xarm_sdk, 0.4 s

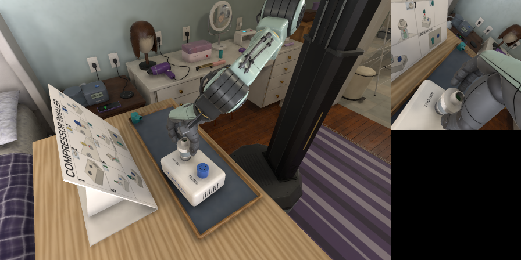R 610 378 141, 1 0 -100, 46 -89 0, 59, tips 19 17 149, 31 95 150, 8 95 150, -14 49 79. Camera 659 808 574, -14 -74 -66, -98 19 0
arm.set_servo_cartesian([610.0, 377.9, 140.7, 179.8, -0.3, 27.3])
arm.set_gripper_position(433)
arm.move_thumb(19.0, 17.0, 148.6)
arm.move_index(30.9, 94.7, 150.0)
arm.move_middle(8.3, 94.9, 149.6)
arm.move_ring(-13.8, 48.7, 78.9)

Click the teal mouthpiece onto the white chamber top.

arm.set_servo_cartesian([605.1, 366.7, 172.8, 179.9, 0.2, 27.8])
arm.move_thumb(19.2, 17.1, 148.6)
arm.move_index(30.9, 94.6, 150.1)
arm.move_middle(8.3, 95.0, 149.6)
arm.move_ring(-13.7, 48.7, 79.1)
